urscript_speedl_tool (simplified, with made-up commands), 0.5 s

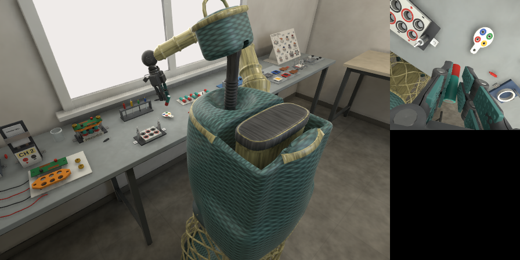R -201 598 1199, 25 97 -7, 41 -4 91, 20. Base. Camera 1637, -2 58 82, 100 3 0

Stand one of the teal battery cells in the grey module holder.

speedl(in_tool([0.045, -0.226, 0.022, -0.05, -0.55, -0.26]), a=5)
rq_move(254)
set_base([0.000, 0.000, 0.000])
